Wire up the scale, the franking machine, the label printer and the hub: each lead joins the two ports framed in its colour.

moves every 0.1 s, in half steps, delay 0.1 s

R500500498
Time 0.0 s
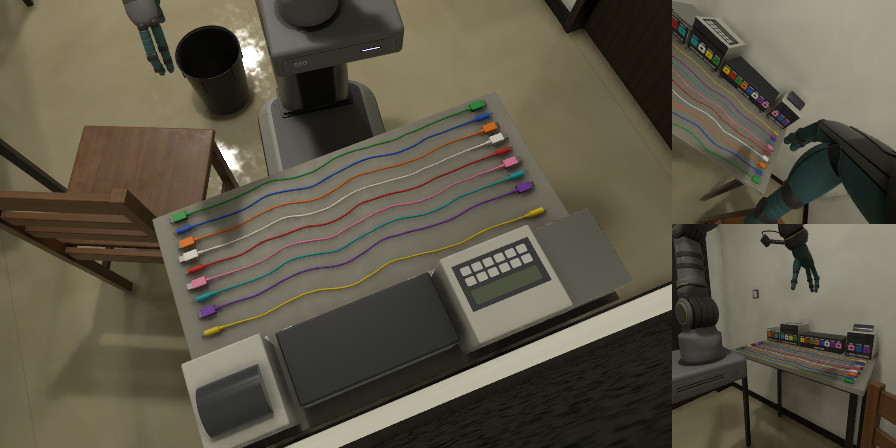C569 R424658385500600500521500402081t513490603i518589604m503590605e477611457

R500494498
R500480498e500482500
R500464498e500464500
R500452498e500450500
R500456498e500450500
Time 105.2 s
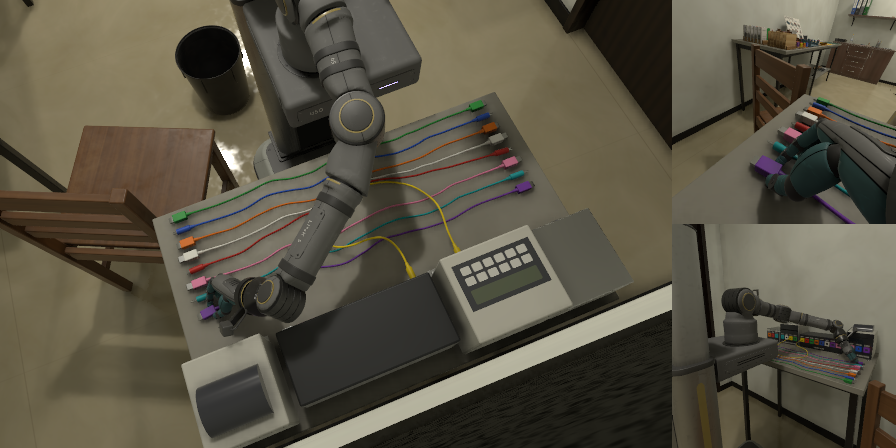C569 R429739295453581464446507584005t512527604i514552605m505537556e499682360

R502476502500492500500t504528488i505473487
R504454503500484500500t503526489i504474488m500500498e541482512
R508438503500478500500t502518493i502482492m500501498e550476517
R514428504500470500500t502513496i502487495
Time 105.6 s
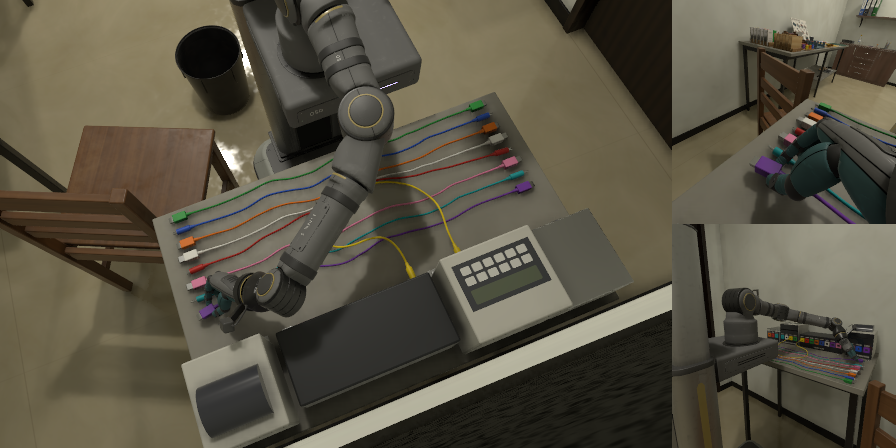C569 R429733296457581460440507579004t512528604i513551605m505537554e505680362

R521428505500462500500
R529442508500458500500
R533462511502458500500
R536484513502458500500
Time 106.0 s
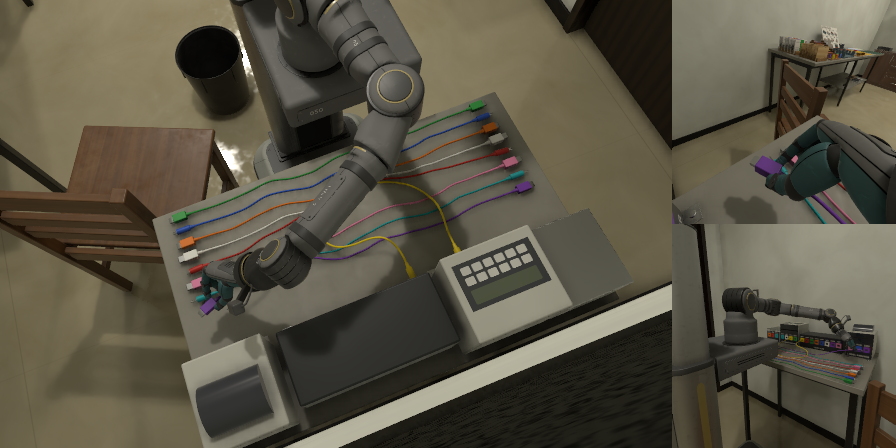C569 R434722296468581451422507563005t512527604i513551605m505538553e517672367

R541494512502458500500
R543500512500458500500
R543502512500458500500t503517494i503484494
R543504512502456498500t503520492i504481492
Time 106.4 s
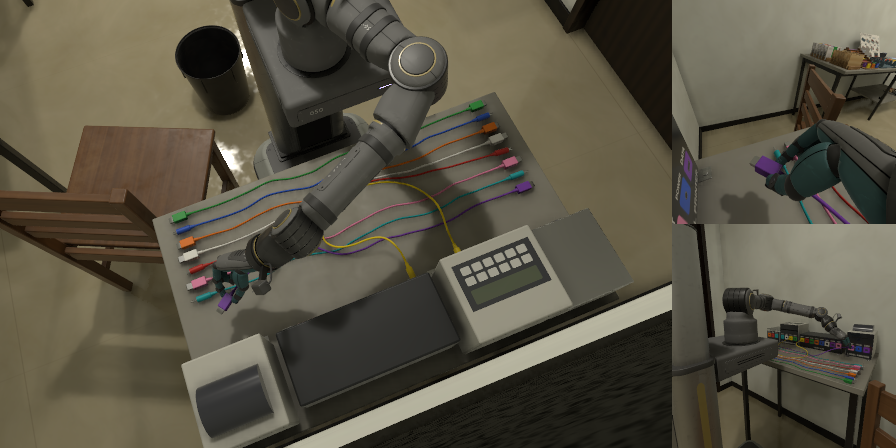C569 R441722298480581445410507543005t512527604i513551605m505538553e523667373

R543504512502456498500t503523491i504478490
R543502510502456498500t504525489i502475487
R543504512500458500500t507526488i500473485
R543504510500458500500t509528487i504472485
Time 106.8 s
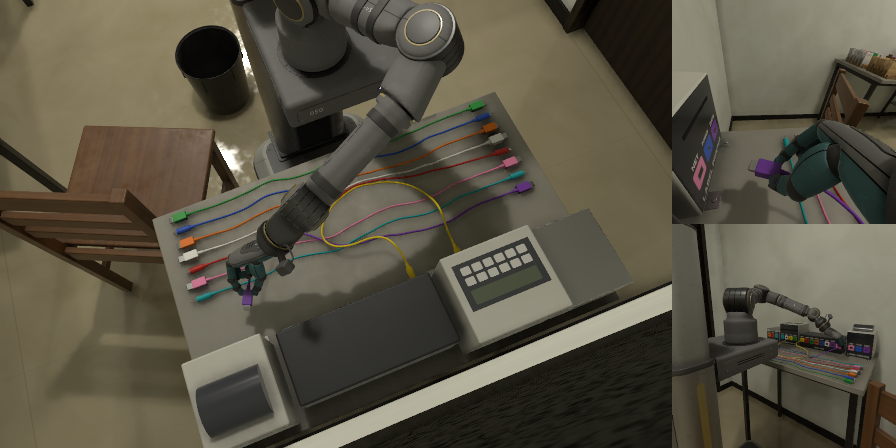C569 R451722300498582442401507514004t510528604i513551605m505538553e526652379

R541506512502458500500
R541506512504458499500
R543504510502458500500
R547504499500456500500
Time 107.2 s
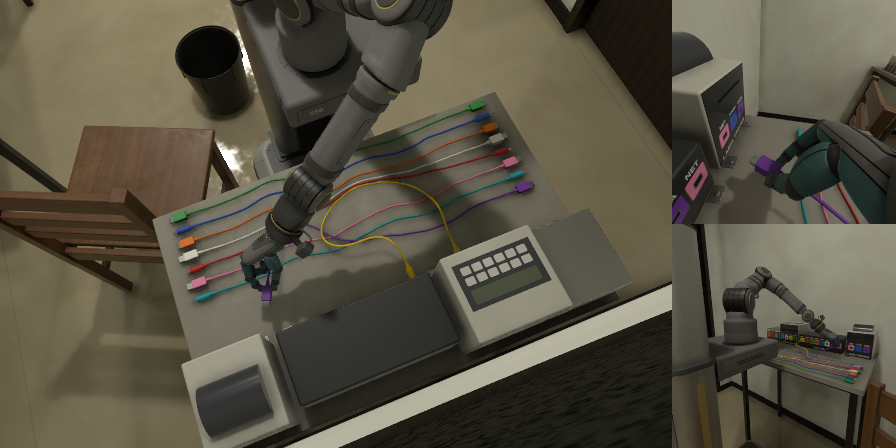C569 R457724303511583445401508492004t514528604i513551605m505538553e518636379

R551506485498456500500
R550512473498460498500
R545518470500466498500
R534518473500476498500t502526488i505475488
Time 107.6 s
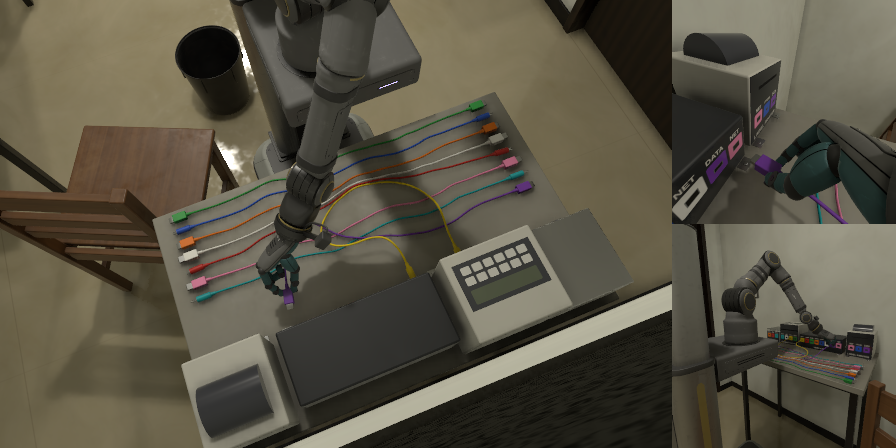C569 R467726300525582449406507465004t514528604i513551605m505538553e497623376

R523514479500484500500t502527487i505474487
R514508488t501521491i504480491m500500499
Rt501513496i502487496
hold
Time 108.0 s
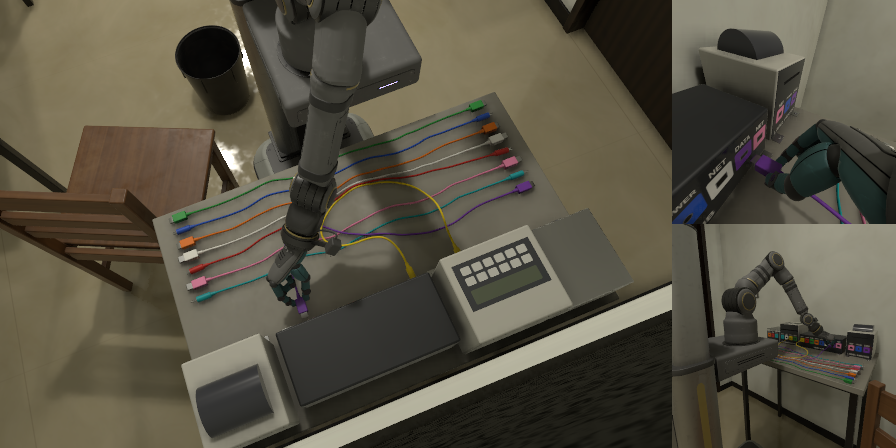C569 R471728297529582451409507459004t513528604i513551605m505538552e496624374

hold
Ri502486495
R498500500500498500500
R499500492502494500500t501512496i502488495
R500500486502490502500t501511496i502489496m500500501
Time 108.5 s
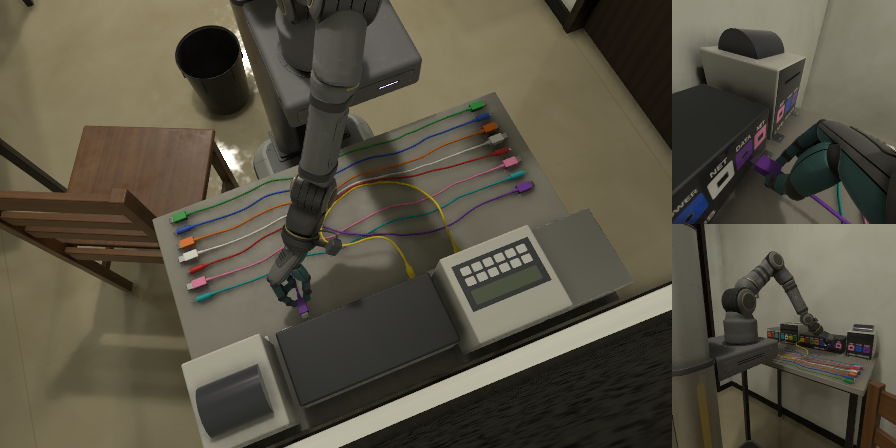C569 R471728297529582451409507458005t513527604i513551605m505538552e495624374

R503500482
R504500484500494502500t501510497
R504500488i501490497
R503500492500500500500t500510497
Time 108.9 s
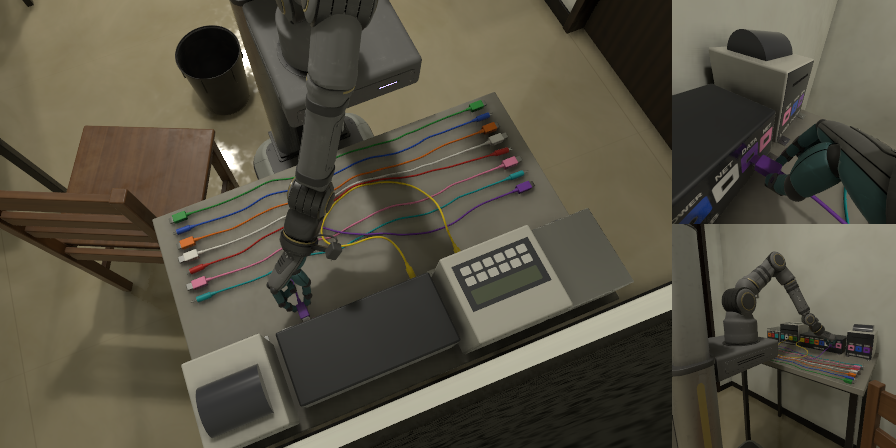C569 R471728294530583453411506454005t513527604i513552605m505538553e494625373

R505500495500506500500
R507498495500510500500
R507498495500510500500i502489496
Rt502513496i502486495
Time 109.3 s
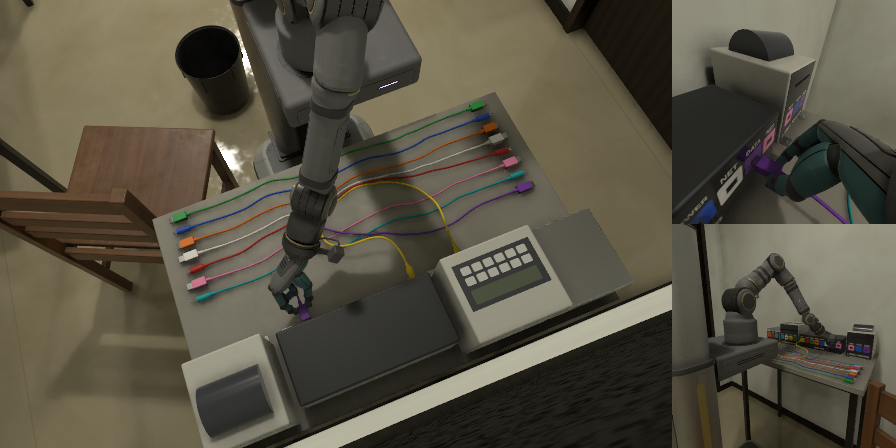C569 R472728294528583452410506457005t512527604i513552605m505538553e498626373

Rt503515495i503484494
Rt503517494i503483493
Rt504519493i504481492
Rt504524490i504476489
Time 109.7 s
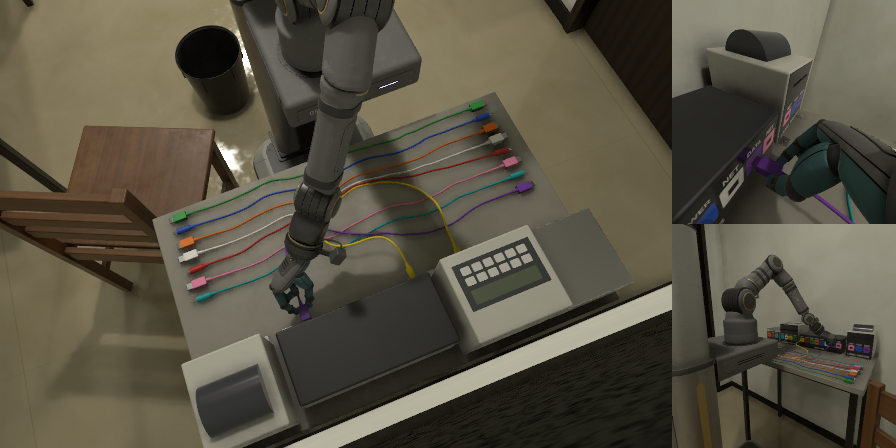C569 R472728293528583452409506459005t512527604i513552605m505538553e499627374

R503498494t505527488i504472486
R505498493500500498500t505527487i501471485
R503500494500502498500
R503504494t506528487i506472486
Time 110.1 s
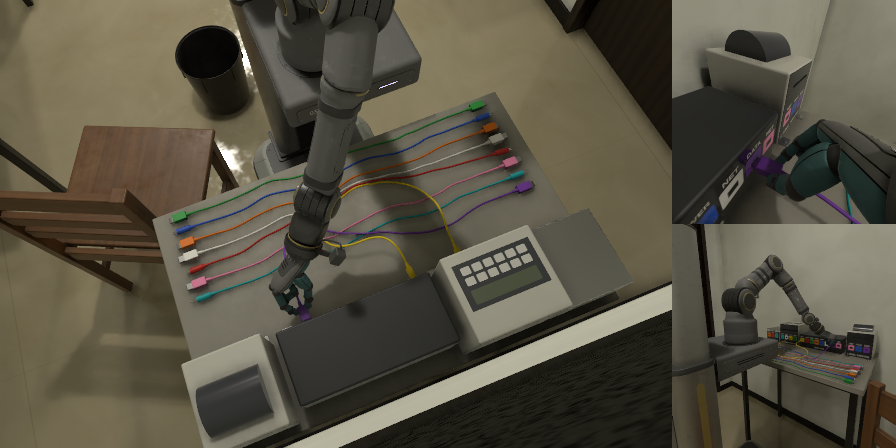C569 R472728293528583452409507459004t512528604i513551605m505538553e499627374

R505504495500502498500
R509504495500502500500
R509498495500502500500
R509496495500502500500
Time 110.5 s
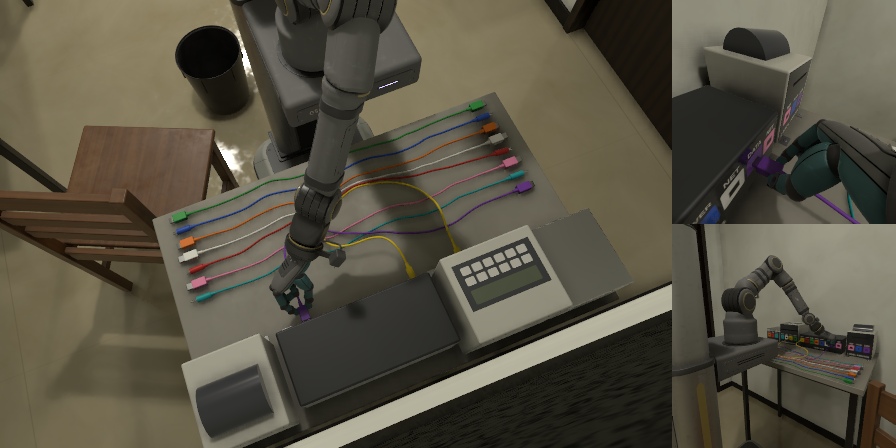C569 R472728293527583451408507461004t511528604i513551605m505538553e501628374

R505496493
R505500493500502500500
hold
R505502493
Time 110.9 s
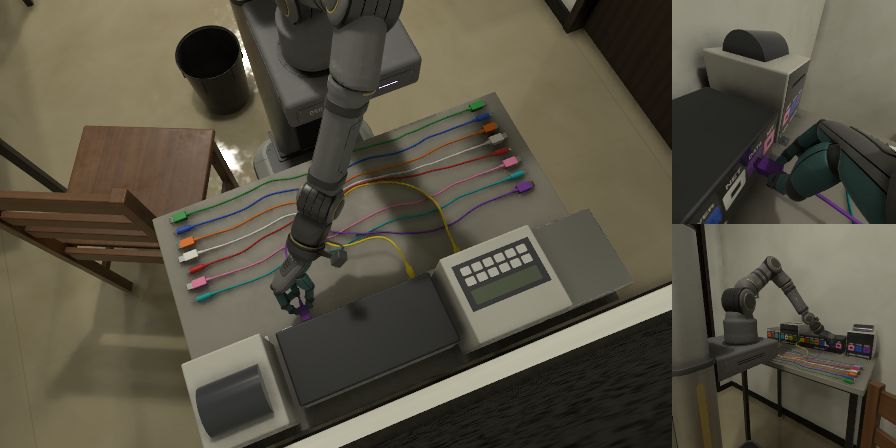C569 R472728293527583451408507462004t511528604i513552605m505538553e502628374

hold
R505502493
hold
hold
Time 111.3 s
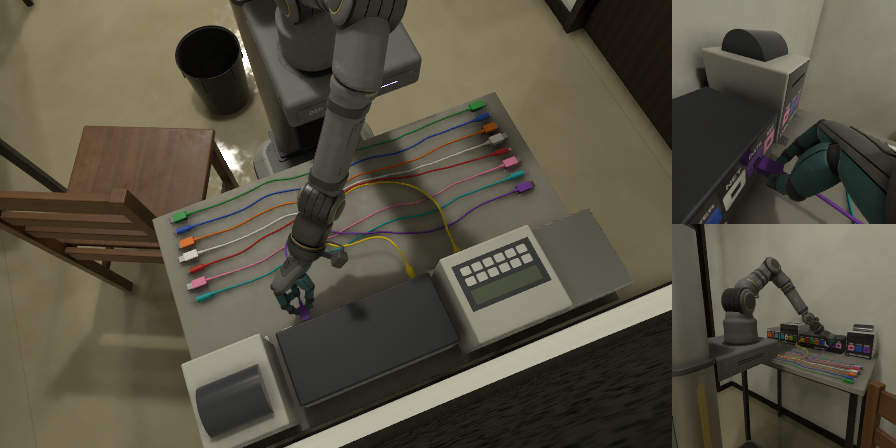C569 R472728293526583451407507463004t511528604i513552605m505538553e503628374

R507504491500508500500t508535480i508465478
R512504490500516500500t509537478i509463476
R514504488500520500500t509537477i509463475
R516500484498516500500
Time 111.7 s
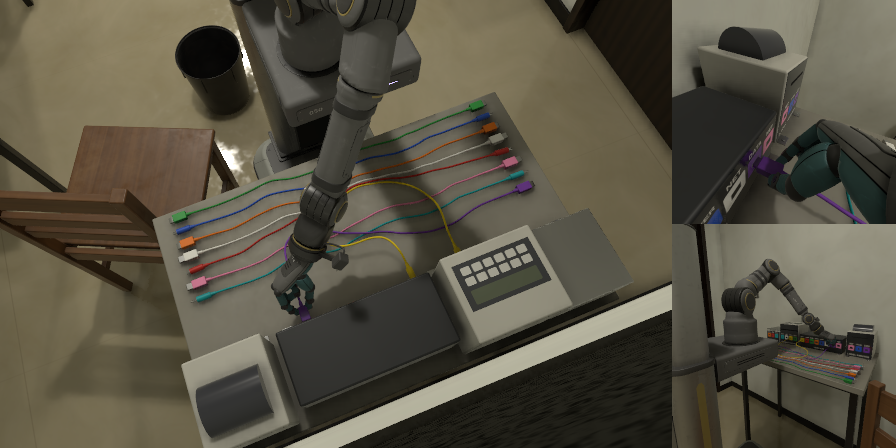C569 R472728293524583450406507467003t510529604i513552605m505538553e508631375

R514498484
hold
hold
Rt511535479
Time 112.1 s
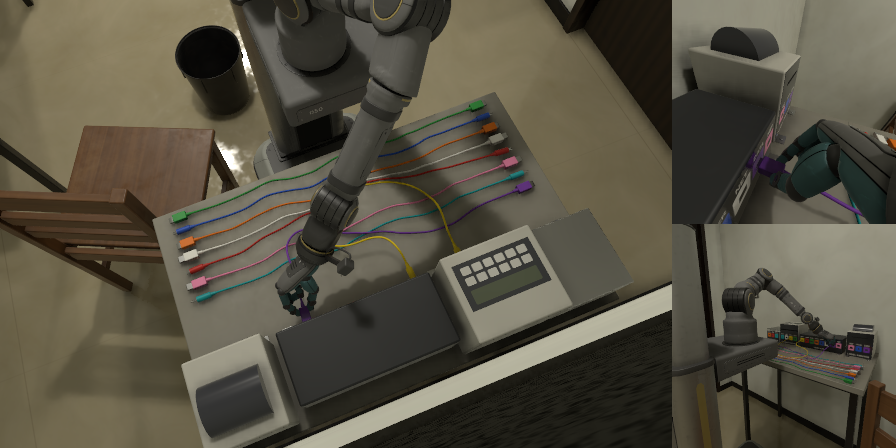C569 R474728292520583448404507474002t509531603i513553605m505538553e518638377

hold
R508504489t509527486i507469484
R500504498498498500500t502510497i502488497
R495502503494496499500t499500500i500501500
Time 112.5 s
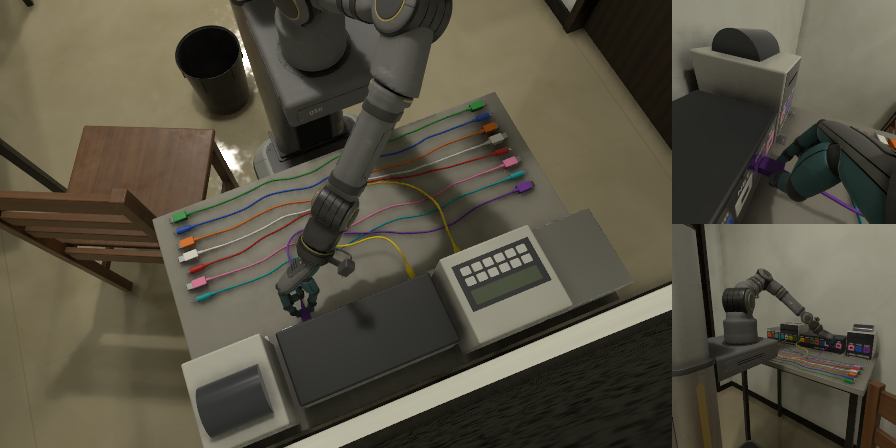C569 R474728292520583448404507474003t510530603i513553605m505538553e518638377

R495500503t499499500i500501500
Rt500499499i500501499
R498498502t500499499i500501499
Rt500494500i500505500m500500501
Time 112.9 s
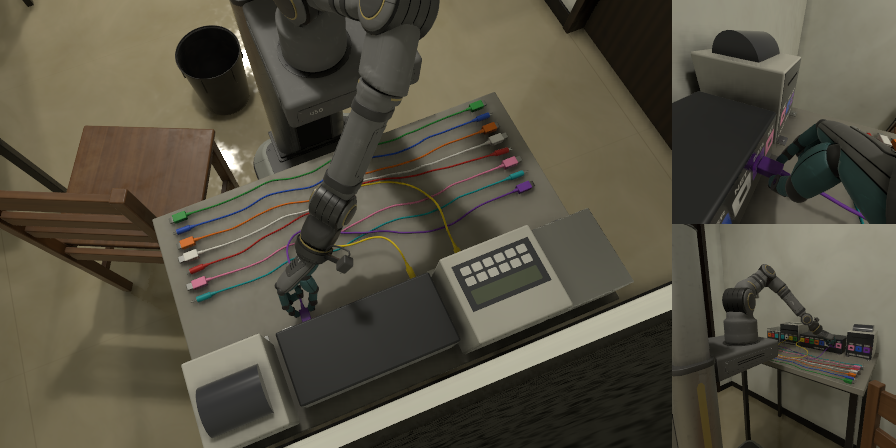C569 R473728292521582446404506472006t509528603i513556605m505538553e513634376

Rt502492501i500506500m500499505
Ri500503500m500498506
Rt502497501i500499500m500499506
R498502502t502499501m500500505e484492496
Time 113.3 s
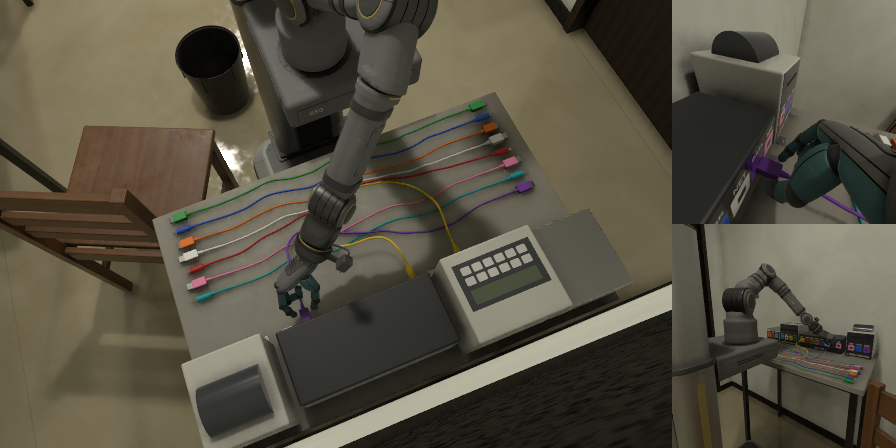C569 R473728292521582446404506472015t511521604i513561605m505536557e513634376

R495506509494496501500e449474487
R492508517486492502500t501500500
R491508521479486503500
R495508520479486503500
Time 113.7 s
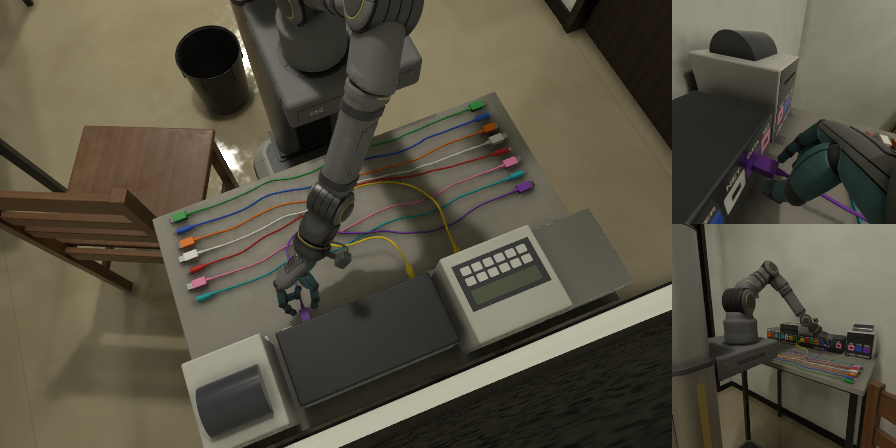C569 R472729294521580444405505470015t512520605i513559605m505536562e506630374

R498506514486488502500
R501502506492494499500
hold
R500500500
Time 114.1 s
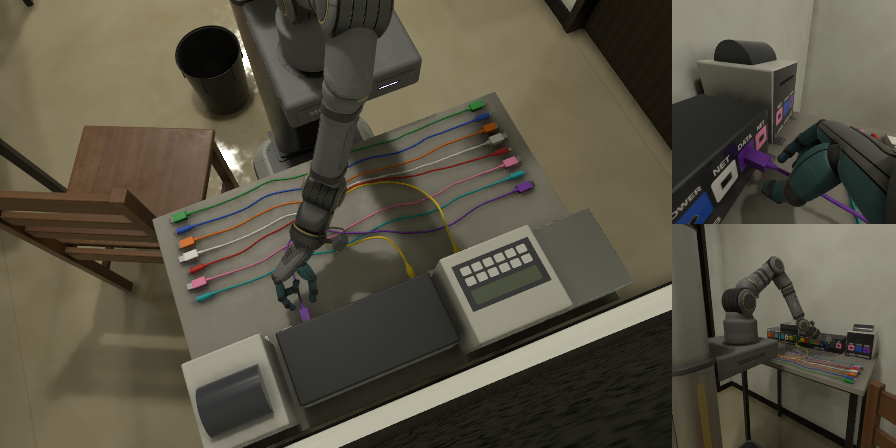C569 R472730296525574438407500464015t513520604i513559605m505536562e498628372

hold
Rt500502500i500497500
R499500496t500505500i500495500
R497500492500502502500i500495500
Rt500504500i500495500
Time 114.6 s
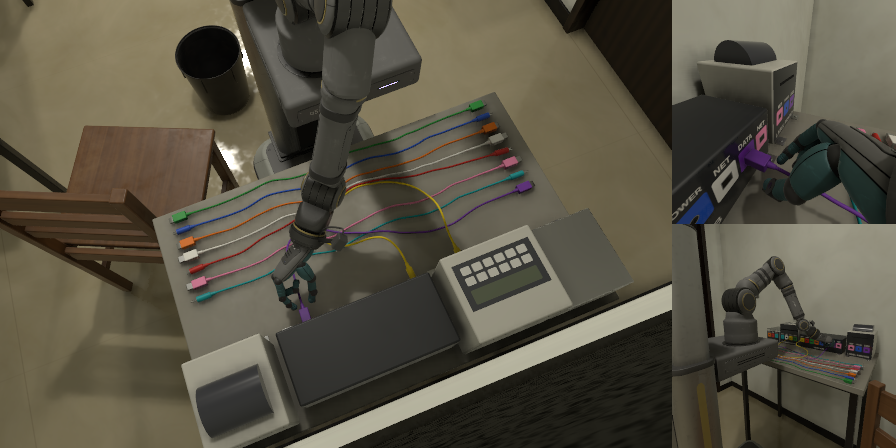C569 R472730296524574438407500464009t513524604i513555605m505536562e498628372

Rt500504500i500495500
R498496498t500504500i501495500
R499494496t500504500i501494500
R503494494500502500500t500504500i501495500
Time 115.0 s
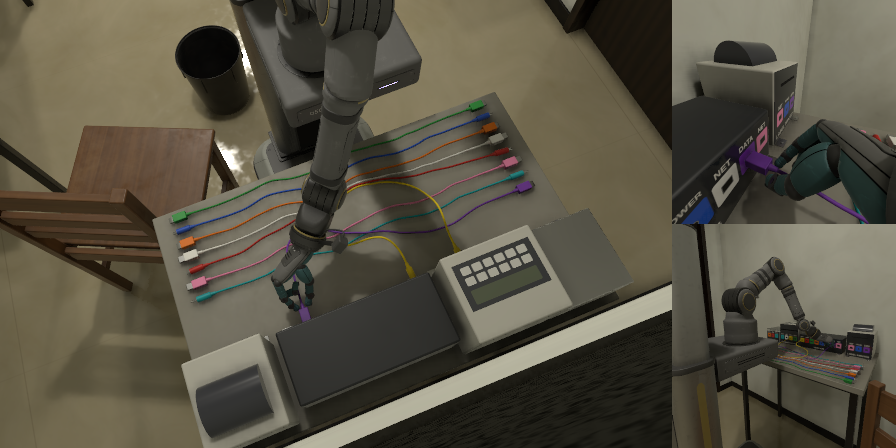C569 R471729295524574438407500464002t513528604i513549606m505536562e499629372

R507498493500506500500t500504500i501494500
R509500491500508500500t500504500i501494499
R512500490500508500500t500502499i500496498
R514500486500508500500t501506498i501492497m500500499
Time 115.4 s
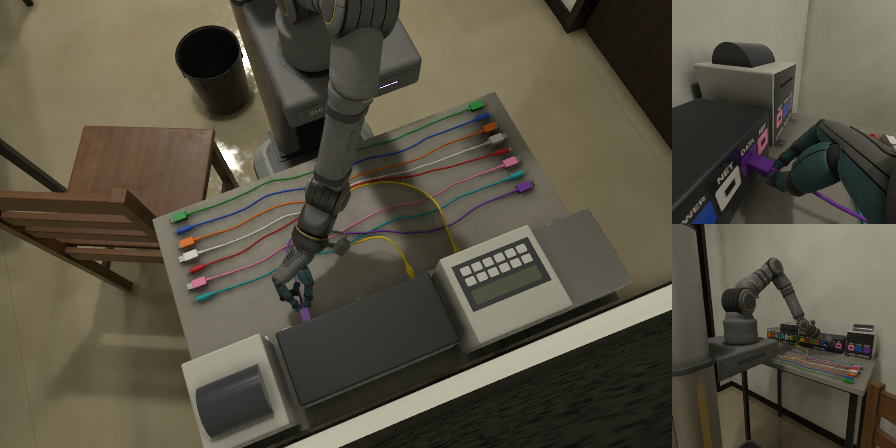C569 R472729295521575437405500468000t512530605i514547606m505536562e501629372

R514500484t502510496i502489495m500500497
R512500484i502487495
R510500483t502509497m500500497
Rm500500497
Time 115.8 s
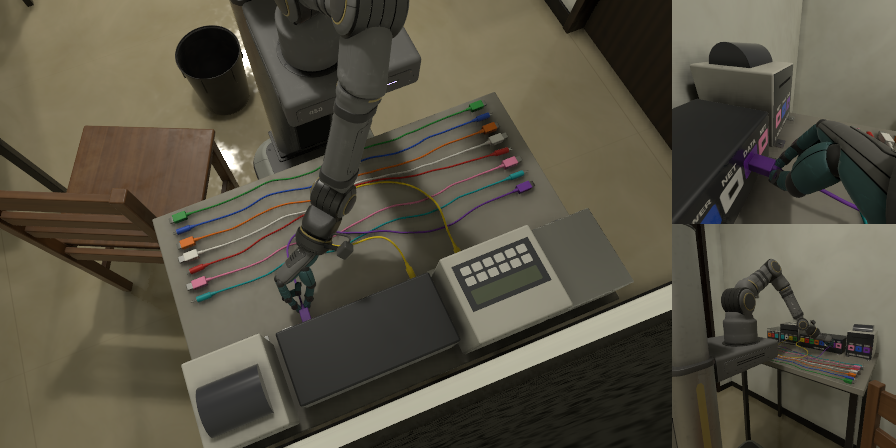C569 R472729294519575436404500471000t511533603i513548606m506537559e504630373

hold
Rm500500497
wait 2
R503502496498496500500t502506498i502487496
R495500503498492498500t502501500i501494498m500500502
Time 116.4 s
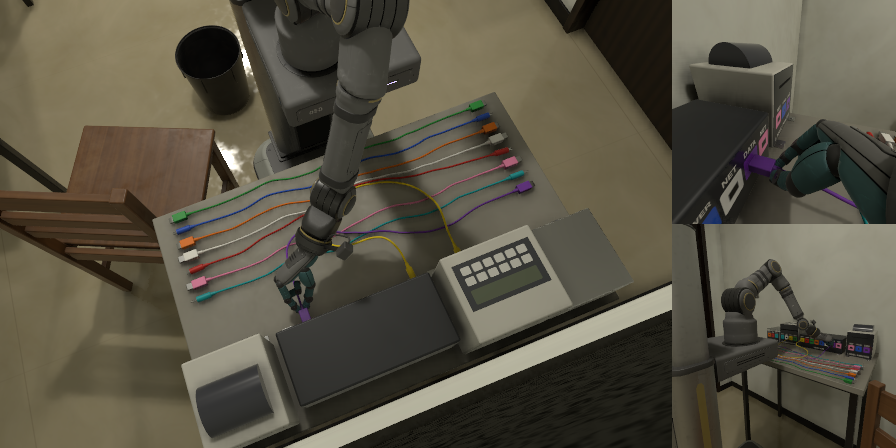C569 R472729294519575436404499471000t511533603i513548606m506537555e503630373

R493496509500490498500t502496501i500501499m500500504
R496490516500488498500i500502499
R509480523500482500500t500491500i499508499
R526472532500476500500i499509499m500500502
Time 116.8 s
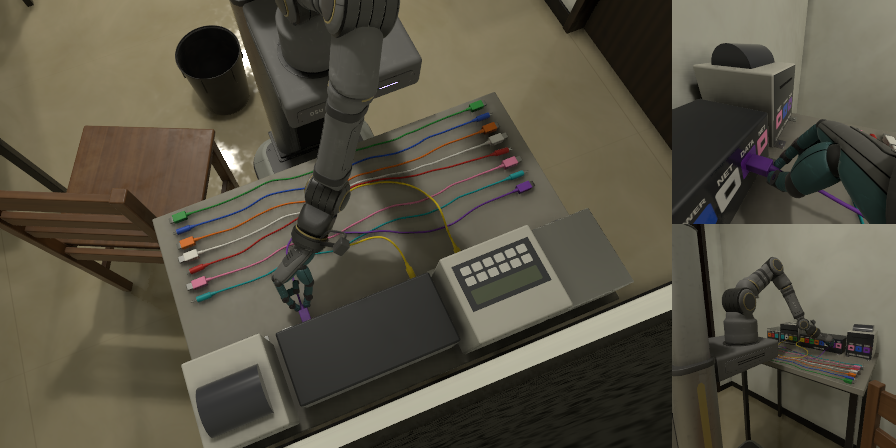C569 R472728295522574437406500467000t513530604i513549605m506537559e500628373

R547466541500466500500t500495500i499506500
R564466548500460500500i500502500m500500502
R581474554500454500500i500499501m500500502
R593484554500452500500
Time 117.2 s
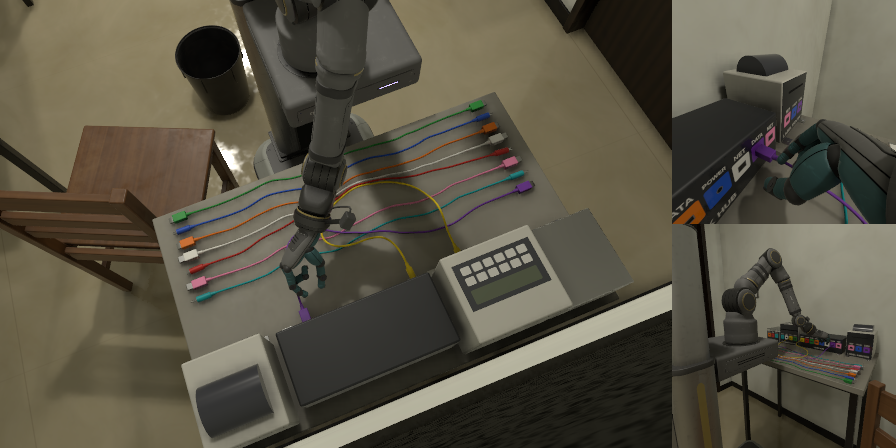C569 R481722304535574443415500447011t512523604i513556605m506537561e494619380

R601492553500452500500
R604496551500452498500
R606496552500454498500
R606496552500454498500
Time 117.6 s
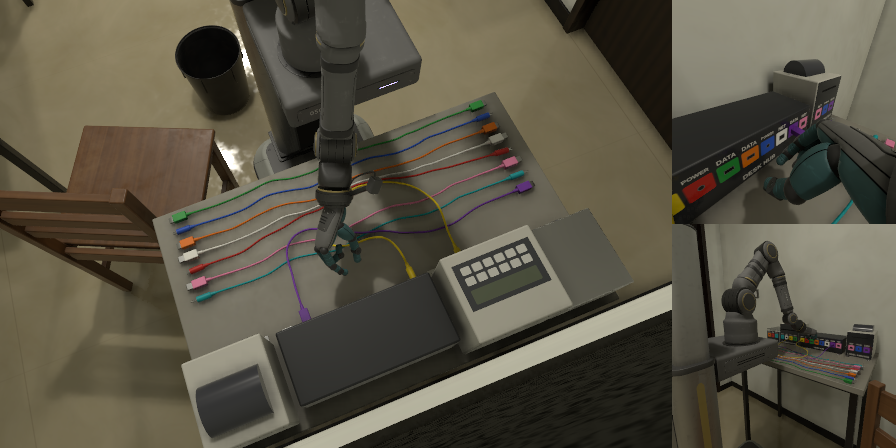C569 R499721314550574456434499425010t513523604i513556606m506537562e494615385

R608496552500452500500
R606498552500452500500
R608498552500452500500
R607498554502454498500
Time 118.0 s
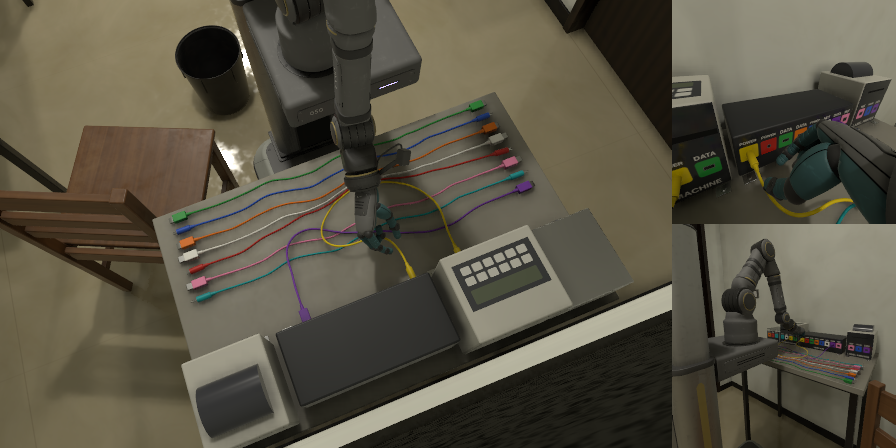C569 R516720322559575469455499411010t513523604i513555606m506537562e495614387

R607498554502454498500
R605502554500452500500
R607508554500452500500e526510502
R609516556500452500500
